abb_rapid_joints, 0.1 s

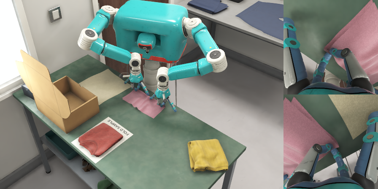R joints 95 20 -99 111 -97 64 131, 299 -3 13, 1 0 -100, -94 35 -1, 0, tips 0 -3 122, 91 0 112, 0 7 123, -91 0 112. L joints 76 54 -88 116 -102 72 58, 386 189 13, 0 0 -100, 93 -36 0, 0, tips 0 6 122, 90 0 113, 0 -6 122, -87 0 116. Torso joints 412. Base. Camera 1713 574 1257, -71 -27 -64, -34 94 -3
T_ROB_R: MoveAbsJ [95.0,19.6,-99.4,110.8,-97.3,64.1,131.5], vmax, fine, tool0;
T_ROB_R: g_MoveTo 0.0;
T_ROB_R: Set_thumb [0.0,-2.8,122.1];
T_ROB_R: Set_index [91.4,0.0,112.4];
T_ROB_R: Set_middle [0.0,7.1,123.4];
T_ROB_R: Set_ring [-91.4,0.0,112.4];
T_ROB_L: MoveAbsJ [76.1,53.8,-88.1,115.9,-101.7,71.5,58.4], vmax, fine, tool0;
T_ROB_L: g_MoveTo 0.0;
T_ROB_L: Set_thumb [0.0,6.0,122.5];
T_ROB_L: Set_index [90.5,0.0,113.3];
T_ROB_L: Set_middle [0.0,-5.5,122.4];
T_ROB_L: Set_ring [-86.5,0.0,116.5];
Set_torso [412.2];
Set_base [0.0,0.0,0.0];

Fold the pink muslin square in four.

T_ROB_R: MoveAbsJ [94.7,19.7,-99.6,110.8,-97.1,64.1,131.3], vmax, fine, tool0;
T_ROB_R: Set_thumb [0.0,26.8,95.0];
T_ROB_R: Set_index [85.9,0.0,116.4];
T_ROB_R: Set_middle [0.0,-33.7,78.8];
T_ROB_R: Set_ring [-86.5,0.0,116.4];
T_ROB_L: MoveAbsJ [75.8,53.7,-88.4,115.9,-102.3,71.4,58.7], vmax, fine, tool0;
T_ROB_L: Set_thumb [0.0,-24.0,95.8];
T_ROB_L: Set_index [84.9,0.0,117.3];
T_ROB_L: Set_middle [0.0,34.0,79.1];
T_ROB_L: Set_ring [-85.2,0.0,116.9];
Set_base [0.1,0.0,0.0];
